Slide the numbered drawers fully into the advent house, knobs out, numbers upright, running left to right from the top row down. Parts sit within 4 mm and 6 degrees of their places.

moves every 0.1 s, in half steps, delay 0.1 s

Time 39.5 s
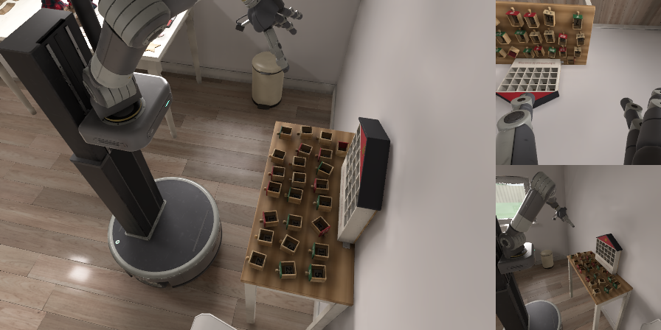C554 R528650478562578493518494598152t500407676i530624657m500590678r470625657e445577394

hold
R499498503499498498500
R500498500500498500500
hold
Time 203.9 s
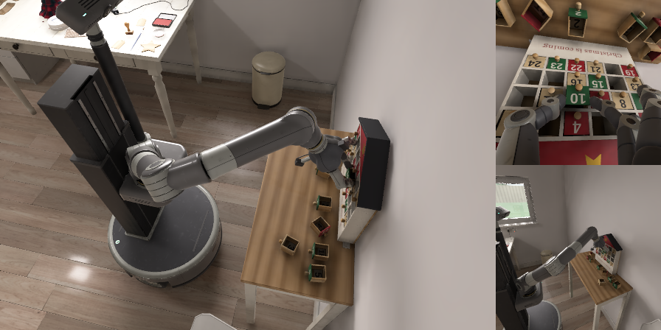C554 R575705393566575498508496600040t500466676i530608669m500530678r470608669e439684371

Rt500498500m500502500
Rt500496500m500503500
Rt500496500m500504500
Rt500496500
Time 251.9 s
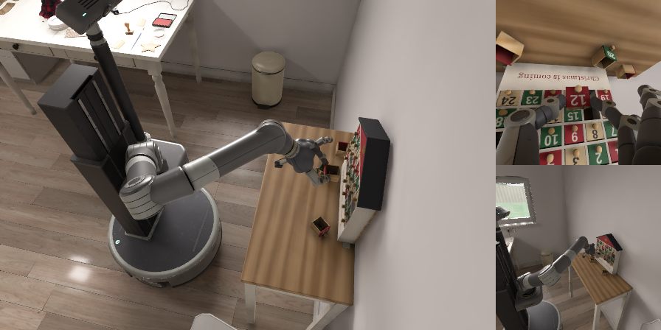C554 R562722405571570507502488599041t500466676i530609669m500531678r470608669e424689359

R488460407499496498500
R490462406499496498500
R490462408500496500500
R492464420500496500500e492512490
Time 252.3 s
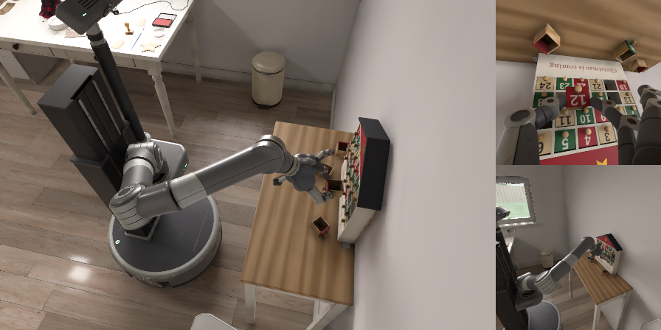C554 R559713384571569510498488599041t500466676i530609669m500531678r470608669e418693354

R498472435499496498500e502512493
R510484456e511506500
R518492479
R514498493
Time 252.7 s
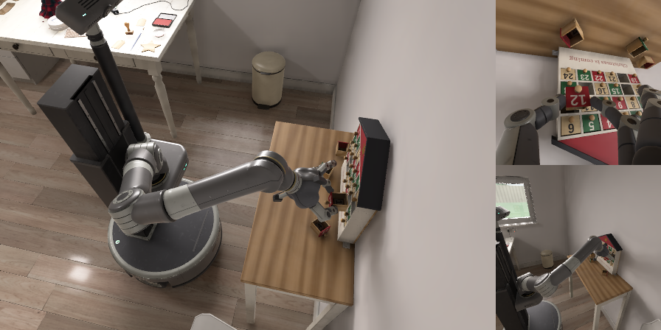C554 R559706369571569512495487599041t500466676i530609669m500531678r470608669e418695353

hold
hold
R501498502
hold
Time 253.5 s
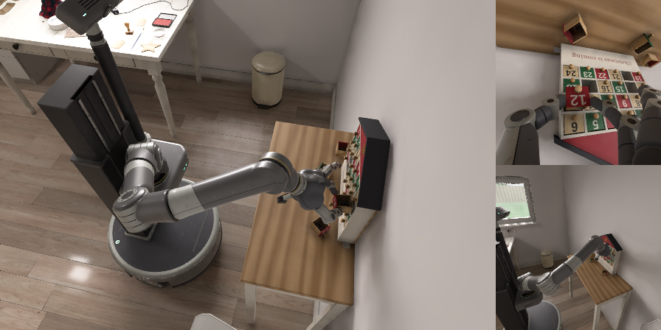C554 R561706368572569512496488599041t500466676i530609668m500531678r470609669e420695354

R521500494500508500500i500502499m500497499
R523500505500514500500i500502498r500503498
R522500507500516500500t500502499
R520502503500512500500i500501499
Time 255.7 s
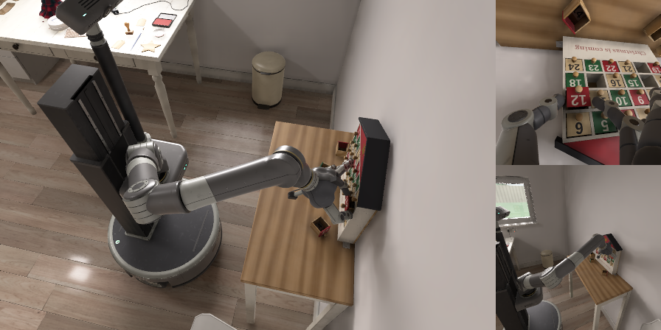C554 R569706367571570503507489599050t500462676i530622659m500535678r470623658e427691358

R471496515486488514500r500501499
R484498527490492508500
R498500535495496504500r500501499
R505498538499500503500r500502498
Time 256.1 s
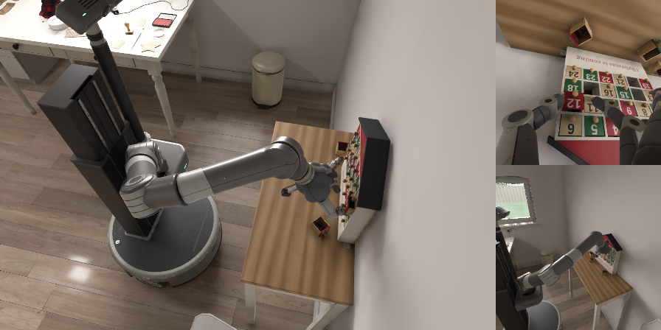C554 R563706370565576501499499600050t500462676i530624657m500536678r470623658e426687361

R517500530
R529502511
R533504497
R530502494
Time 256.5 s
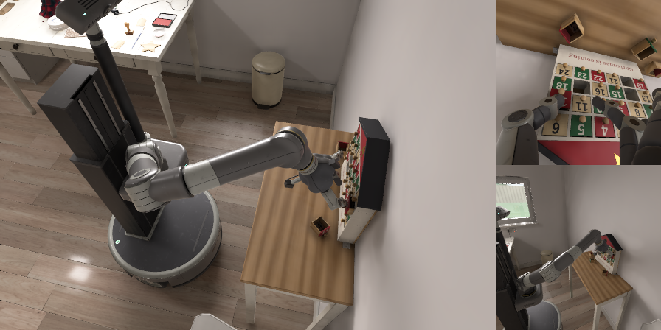C554 R567706376564577501499500600050t500462676i530624657m500536678r470623659e430685364

R520500495
hold
R504500499
Rt500498500
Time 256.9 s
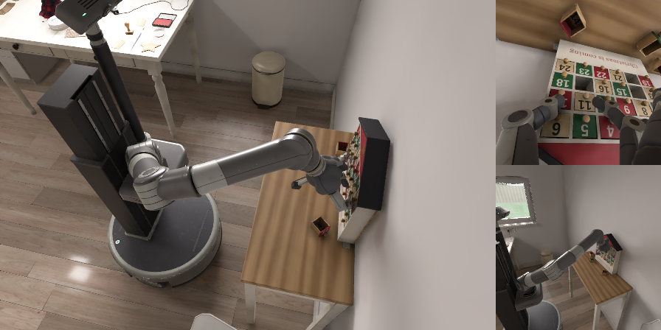C554 R571706375564577501499500600049t500463675i530624657m500536678r470623659e434686365

hold
R496500501t500498501
R483502506e483504489
R474508518500502500500
R479520535500506500500
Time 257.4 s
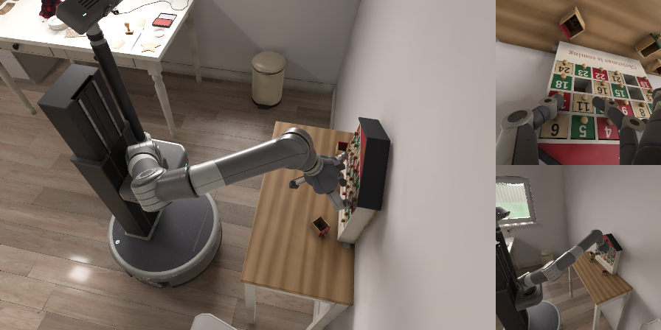C554 R568707376564577501500500600051t500461676i530624657m500536678r470623659e432686364

R488534555500510500500t500501500
R495546574502516499500e497488510
R496554584502518499500e508486516
R498556588503518501500e516482522
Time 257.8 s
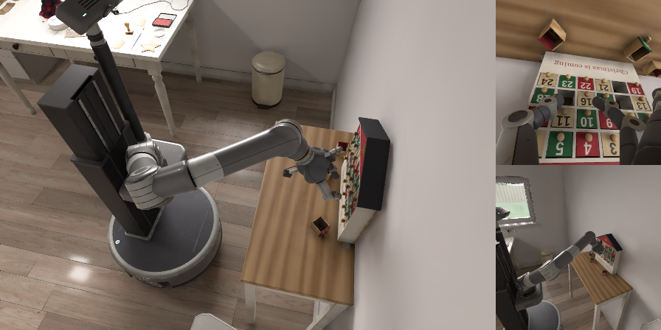C554 R566715390564576495510499600051t500461676i530624657m500536678r470623659e429684365

R498554588503518501500e523480530
R498554590502518499500e529482534
R498554590502518499500e534486537
R498554588502518499500e540486541
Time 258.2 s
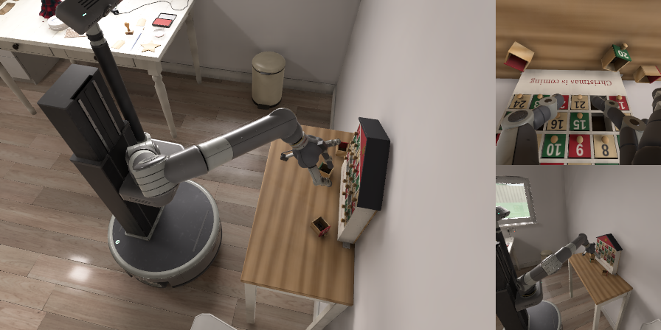C554 R566728410563576486524498597051t500462676i530624657m500536678r470623659e434680371

R497554586502518499500e544488546
R497552586502516499500e547492549
R498544571502514499500e541498543
R499530549501510502500
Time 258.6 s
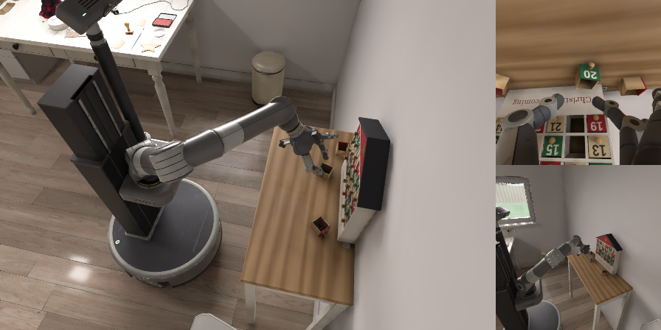C554 R565740429561576479537496593051t500462676i530624657m500536678r470623659e444677382

R499516526501504502500
hold
hold
R500500500
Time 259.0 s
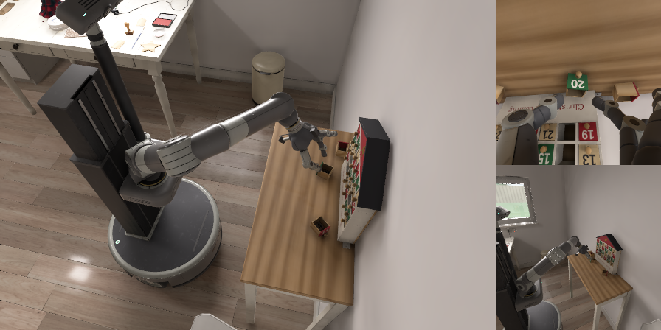C554 R565743433560577477540496592051t500462676i530624657m500536678r470623659e448677387

hold
R500508500500502500500
R503522497500506500500
R505532496500506500500
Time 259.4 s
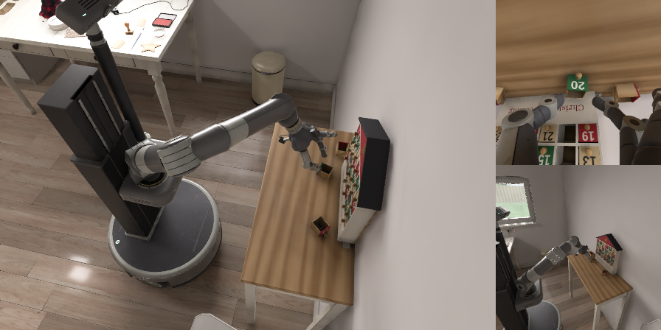C554 R565744433560577476541496591051t500462676i530624657m500536678r470623659e449677387

R504536499
R499528498t500506500m500495500r500502498
R500512500
R499502498t500506500m500495500
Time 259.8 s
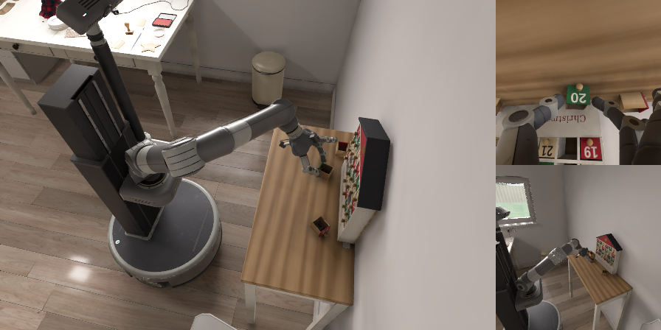C554 R566751433559577475543496590047t500464676i530624657m500534678r470622659e451679387

Rt500506499m500495500
Rt500502499i500500501m500497499
Rt500503499i500497503m500494499r500499500
Ri500494505m500494498r500497502
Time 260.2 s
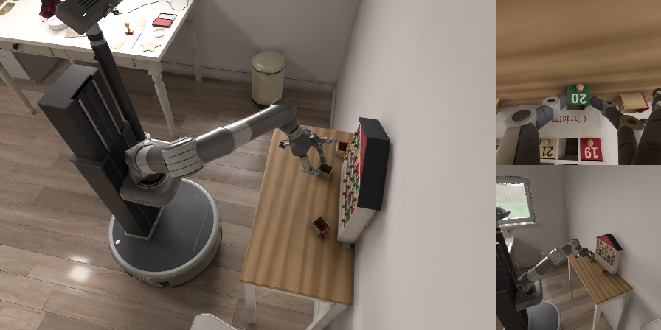C554 R566751433559577475543496590041t500467676i530625657m500532678r470622660e451679387

Rt500504499i500493506m500494499r500496503
R501500502i500492506r500499501
R501490502i500492506r500501499e501502497
R500474500i500492506
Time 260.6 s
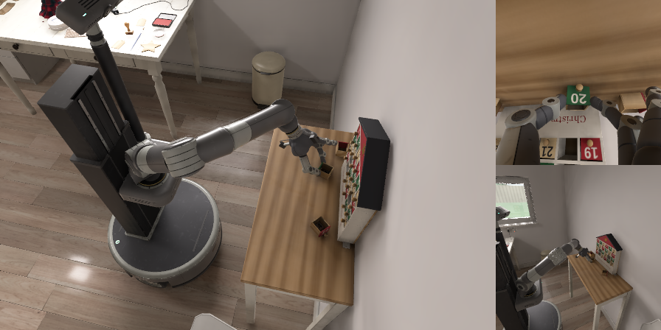C554 R566751433559577475543496590041t500467676i530616664m500531678r470614666e451679387

R501456497i500493505
R501442496500496500500r500498501
R500444487500486500500r500496503
R501456474499474498500e467506456
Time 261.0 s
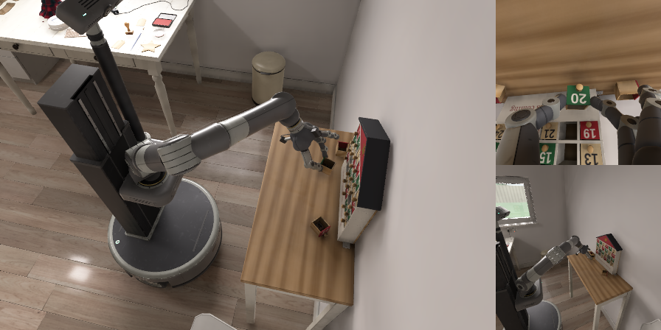C554 R566741432560577477540496592041t500467676i530609669m500531678r470614666e448677387

R504466464499466496500r500496503e464520441
R504468463499464496500r500498501e463526439
R505470466499464496500
R507472466499464498500
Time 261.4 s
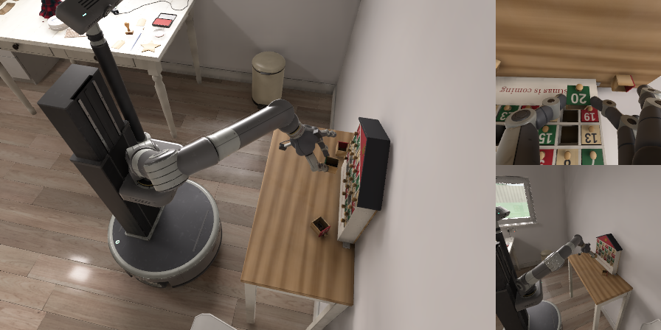C554 R566732425566575492515497599041t500467676i530608669m500531678r470610669e441680376

R513478470501472497500r500498501
R520486480501484497500
R521494488499492498500
R511498494
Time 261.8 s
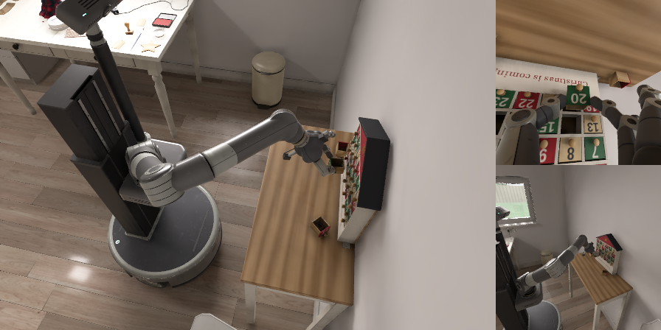C554 R570728420567574504497497600041t500467676i530608669m500531678r470608669e438686368

hold
R498500501
hold
hold
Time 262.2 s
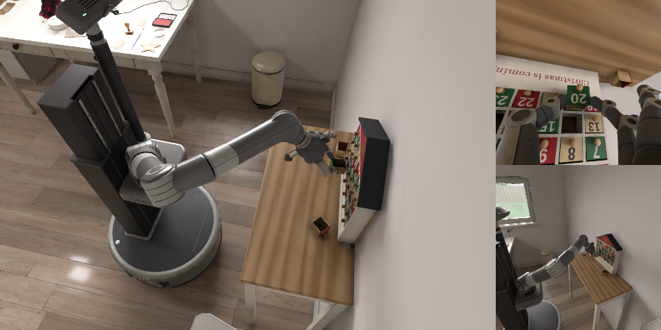C554 R571728419567574505497497600041t500467676i530608669m500531678r470608669e438686368

R504500499501500502500
R508500497503500501500
R513500493503500501500
R516500490
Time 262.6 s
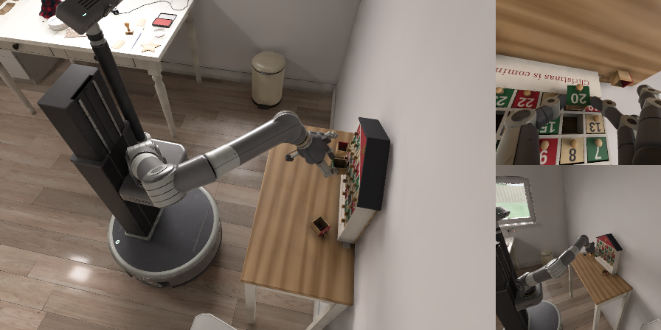C554 R572728419567574505497496600041t500467676i530608669m500531678r470608669e439687368

R520502497500508500500
R524500502500516500500
R529500504500516500500e529494528
R532500501499514498500e530500523
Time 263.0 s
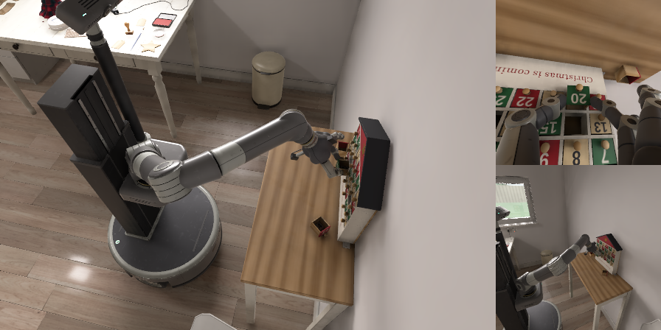C554 R577728418567575501504495600041t500467676i530608669m500531678r470608669e443686371

R521500499
hold
hold
R500500500500500500500
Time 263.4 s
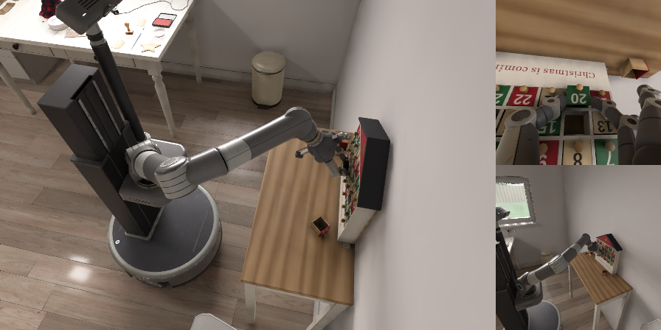C554 R580728418567574497509496600041t500467676i530608669m500531678r470608669e447686374

Rt500503500m500495499
Rt500501500m500498500
Rt500499500m500501500
Rt500498500m500502500
Rt500496500m500503500
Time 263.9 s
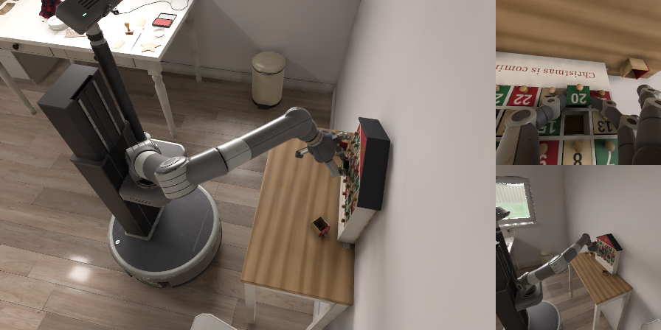C554 R580728418567574497509496600042t500467676i530608669m500532679r470608669e447686374

Rt500495500m500504500
hold
Rt500496500
hold
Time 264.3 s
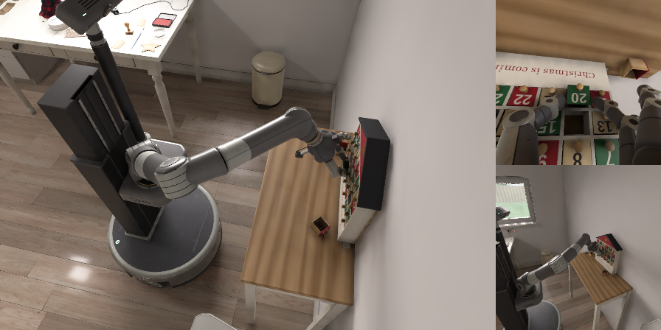C554 R580728418567574497509496600050t500463676i530608669m500536679r470608669e447686374

Rt500497500
R497502499
R487502500497496503500
R475502502495490504500t500499500i500505497r500505497
R470500511495486504500t500501500i500510493r500510493
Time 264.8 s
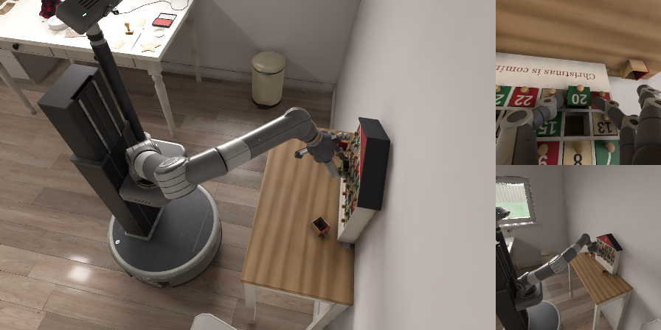C554 R579729418566575497508497600053t500461676i530608669m500537679r470608669e446686374

R471502519495488504500i500512491r500512491
R486502537497492503500i500510492m500499500r500511492
R504500545i500507494r500508494e521498518
R520502531i500504496
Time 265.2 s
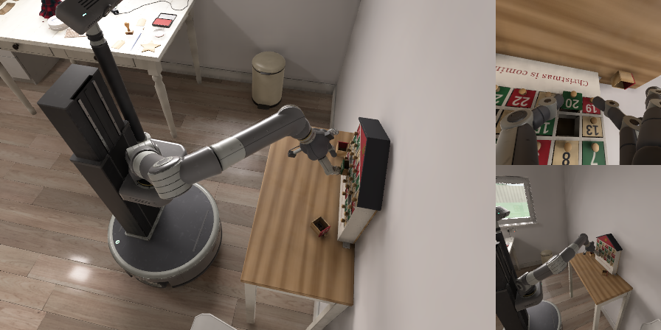C554 R573729423565576500499500600052t500461676i530620661m500537679r470620661e443684374

R529502511i500503498
R533500499r500500499
R530502494
R518502496r500503498
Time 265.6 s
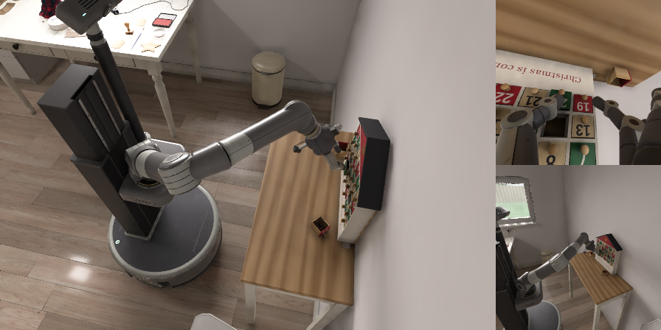C554 R579729427564577501499500600051t500461676i530624657m500536679r470623659e450685378

R506500498
hold
Rr500502499
R502500499
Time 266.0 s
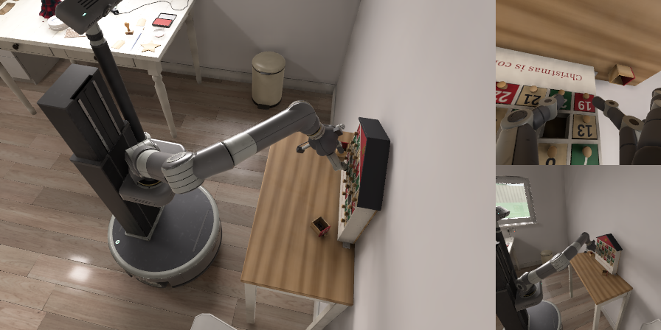C554 R581729426564577500500500600051t500462676i530624657m500536679r470624657e451686378

R489500500
R476500498500496500500t500497500m500503499
R468498482500492500500e471506468
R471500460500488500500m500503500
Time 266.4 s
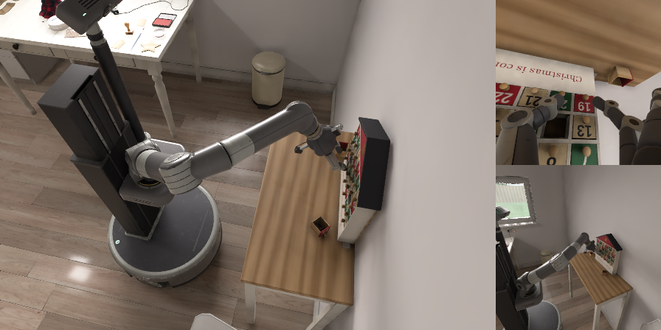C554 R579730426564577501498500600051t500461676i530624657m500536678r470624658e449685377

R471504430500480500500
R469504413500474500500e450542433
R468506405503472501500
R470512405503472501500
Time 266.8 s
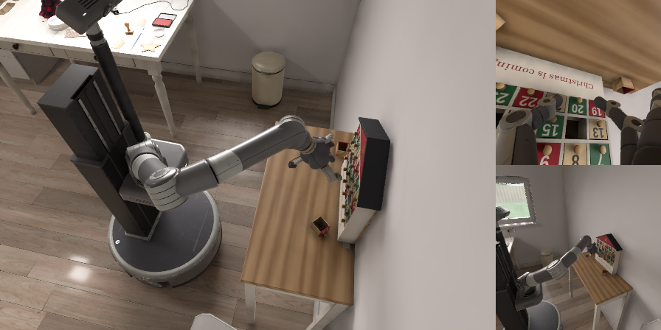C554 R572730412564576509484501599057t500459676i530624657m500539678r470624658e439691365

R470518405500472500500
R470524405500472500500e466556453
R474530409500474500500e473558459
R474538409501474502500e478554468
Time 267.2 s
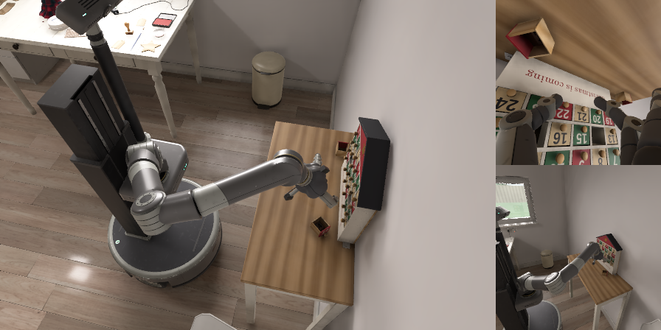C554 R565733392560576524463500593057t500459676i530624657m500539678r470624658e430702353

R473538414501476502500e482546474
R476536421500478500500e487538481
R482526443500484500500e494526489
R489516464498490501500
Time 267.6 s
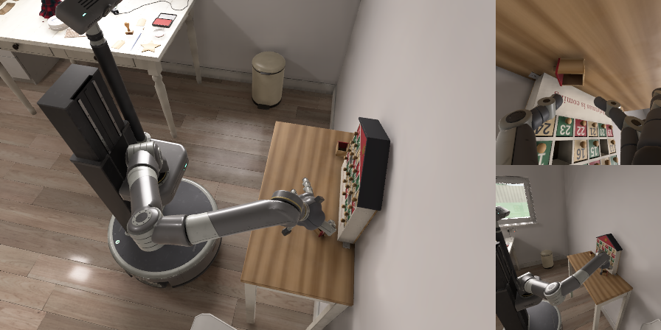C554 R559742373554576535446500584057t500459676i530624657m500539678r470624658e425713346

R495508487498494501500
R499502498
hold
hold
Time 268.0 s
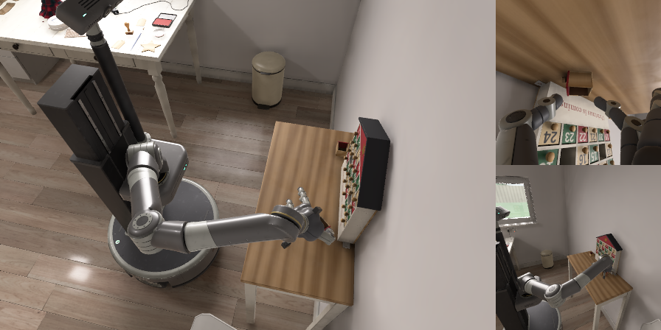C554 R557744368552577538442500581057t500459676i530624657m500539678r470624658e425715346

R501514502
R501528502
R501532502
R500528500t500504500m500495500
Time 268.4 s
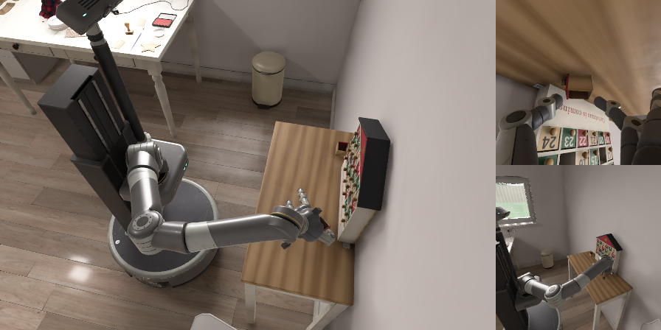C554 R557747368552577537442500581057t500459676i530624657m500539678r470624658e425716345

R500520500t500505500
Rm500495500
Rt500505500m500494500
R500500500t500505500m500494500
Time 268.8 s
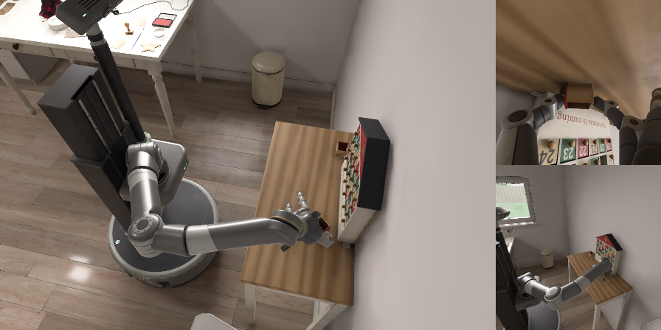C554 R557751368552577537442500581049t500463676i530624657m500535678r470624658e424718345

Rt500502500i500499501m500496499
Ri500495504r500498502
Ri500494505r500496503
Rt500502499i500494505m500496499r500496504
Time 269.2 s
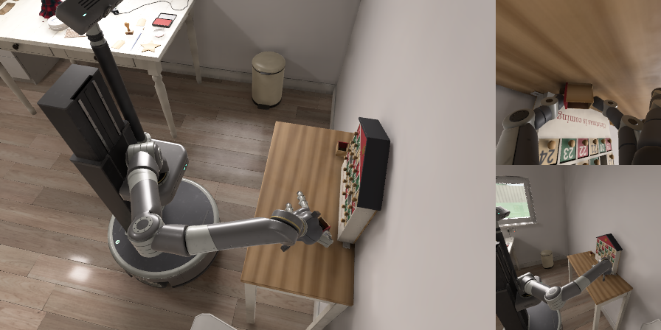C554 R557751368552577537442500581047t500464676i530623658m500534678r470624658e424718345

R500498500i500493505r500497503
R500484500i500494504r500495504
R501468502500502500500r500497502
R496464506500512500500e490484501
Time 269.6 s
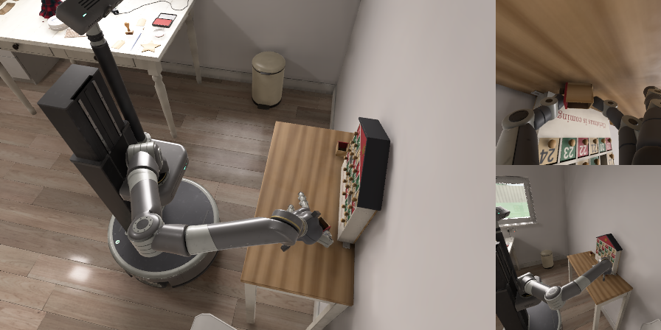C554 R557750368552577537442500581047t500464676i530615665m500534678r470619662e425718345

R492472507500524500500e474478499
R486482507500536500500e453446506
R483492511500548500500e445420518
R481498513500552500500e449420525
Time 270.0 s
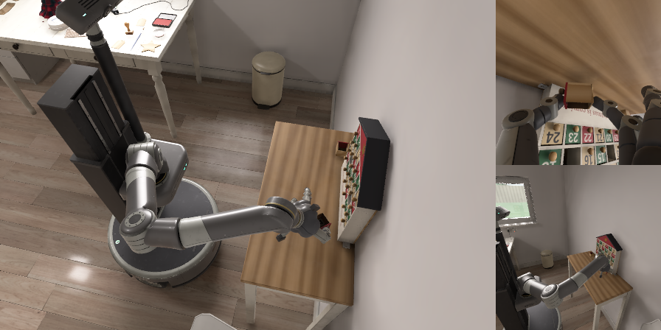C554 R556744369558577528457500590047t500464676i530613666m500534678r470612668e419710346

R481500513500552500500e464426530
R483500512500552500500e476424539
R484500514500554500500e488420549
R484498514500556500500e500420559
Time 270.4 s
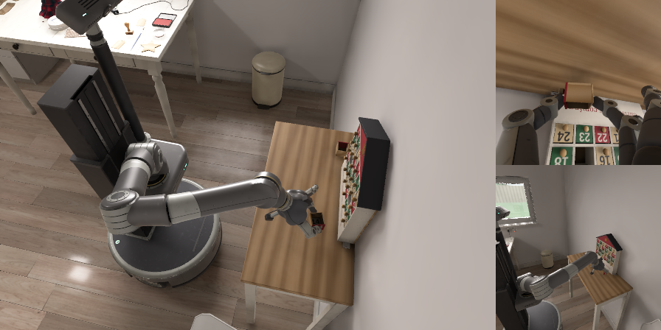C554 R552744372564577502496500600047t500464676i530613666m500534678r470612668e411692353

R484498514500556500500e514422567
R482500515501560502500e526426573
R480500516501568502500e544430586
R481498518500574500500e558440592
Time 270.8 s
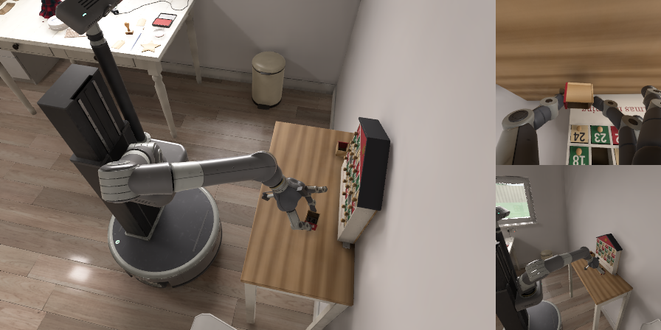C554 R548744374559577475539500592047t500464676i530613666m500534678r470612668e413675367

R486498520500572500500e570460583
R491498516500568500500e574478571
R498498513498556501500e571490562
R507498514499542503500e564502547
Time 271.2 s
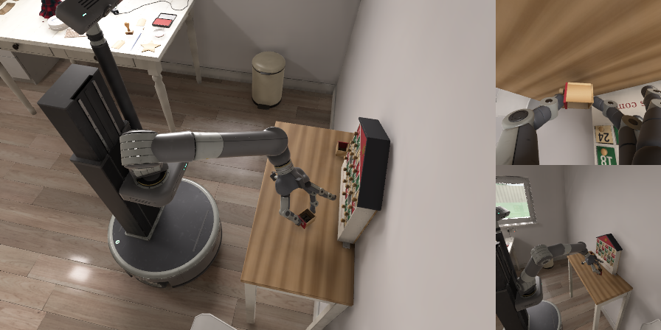C554 R545744377538576448581499558047t500464676i530613666m500534678r470611668e427666385

R512510509501524502500
R512526504
R506532500500502500500
R504534501i500499501m500497499r500505496
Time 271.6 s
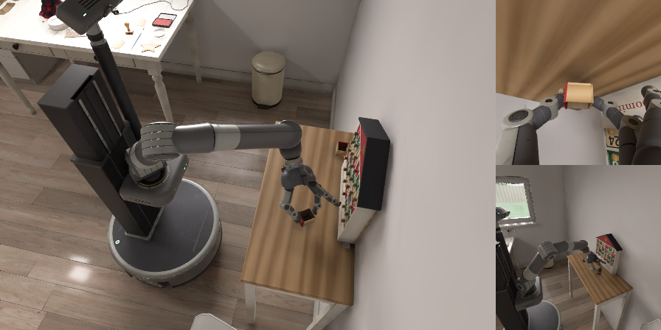C554 R546746378526577441592500540047t500464676i530613666m500534678r470611668e437667391

R500524500t500501500m500499500r500503498
R500510500t500499500i500500499m500501500r500501500
Rt500498500i500500499m500502500
Rt500497500i500501499m500503500
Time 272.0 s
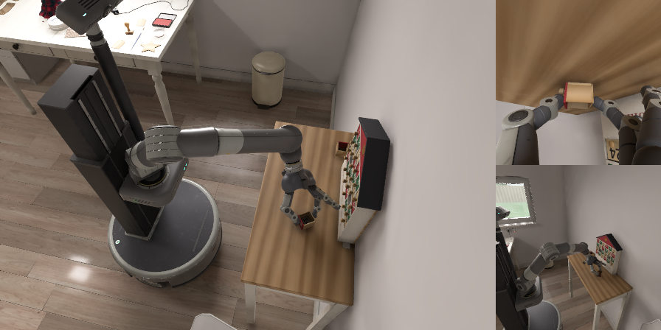C554 R547751379526576441592500540048t500463676i530612666m500534678r470612667e439669390

Rt500496500m500504500r500498501
Rt500497500i500504498r500503498
R497500499i500506496r500509494
Ri500507495r500511492
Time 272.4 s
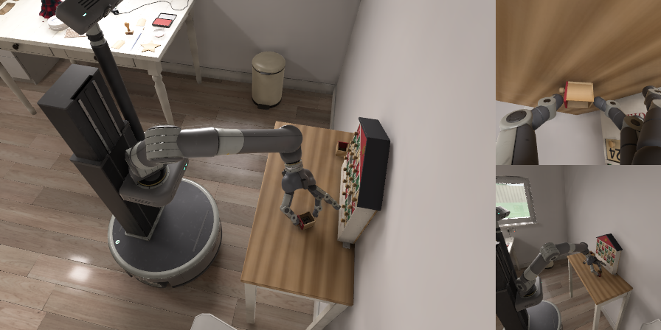C554 R547751379526577441592500540055t500460676i530615664m500538678r470613667e439669390

R500500500i500507494r500508493
Ri500506495r500505495
Rr500504496
hold
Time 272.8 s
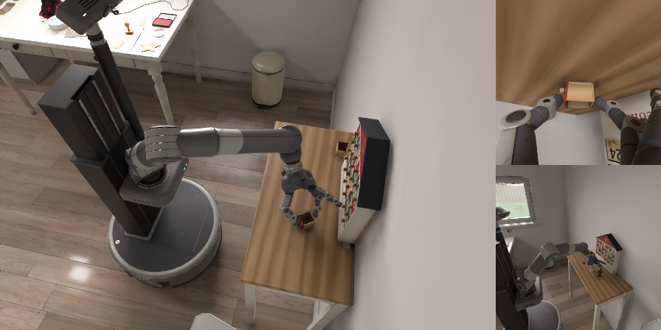C554 R547751378526577441592500540056t500459676i530623658m500539678r470621660e439669390

Rr500502498
R501488502
R501472502t500501500m500498500r500504497
R494464500t500503500m500495499r500503498
R485468499500500500500t500508499i500496504m500487497r500497503
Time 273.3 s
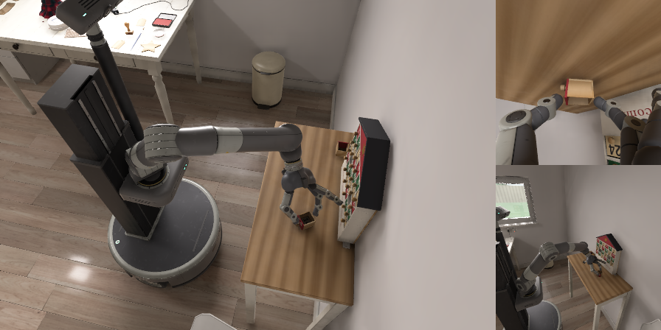C554 R547749379526576441591500540056t500460676i530624657m500539678r470622659e438668391

R476480498500490500500t500513497i500493506m500480495r500493506e459482493
R471492497501474497500t500500501i500501499m500502501r500501499e436480481
R476498492501462496500t500496501e422478483
R485500493502456495500m500512503
